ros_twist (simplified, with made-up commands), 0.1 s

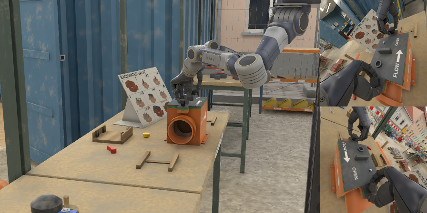R 487 -130 205, 0 1 -100, 74 67 1, 30, tips 15 25 124, 24 69 125, 7 70 126, -10 40 59, -21 39 53. L 491 124 206, 0 1 -100, -71 71 1, 29, tips 16 -24 124, 24 -66 126, 7 -69 125, -10 -41 58, -22 -41 52. Base. Camera 212 1779 544, 22 -95 -21, -97 -23 0

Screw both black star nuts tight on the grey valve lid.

right_twist: {linear: {x: -0.007, y: -0.001, z: 0.000}, angular: {x: -0.07, y: 0.07, z: -1.77}}
right_gripper: {position: 0.015}
right_thumb: {thumb_x: 0.013, thumb_y: -0.043, thumb_z: 0.015}
right_index: {index_x: 0.000, index_y: 0.000, index_z: 0.000}
right_middle: {middle_x: -0.005, middle_y: 0.014, middle_z: 0.005}
right_ring: {ring_x: 0.000, ring_y: 0.000, ring_z: 0.000}
right_little: {little_x: 0.000, little_y: 0.000, little_z: 0.000}
left_twist: {linear: {x: 0.007, y: 0.005, z: 0.000}, angular: {x: -0.05, y: -0.01, z: -1.78}}
left_gripper: {position: 0.015}
left_thumb: {thumb_x: 0.000, thumb_y: 0.000, thumb_z: 0.000}
left_index: {index_x: 0.000, index_y: 0.000, index_z: 0.000}
left_middle: {middle_x: 0.000, middle_y: 0.000, middle_z: 0.000}
left_ring: {ring_x: 0.000, ring_y: 0.000, ring_z: 0.000}
left_little: {little_x: 0.000, little_y: 0.000, little_z: 0.000}
cmd_vel: {linear: {x: 0.000, y: 0.000}, angular: {z: 0.00}}
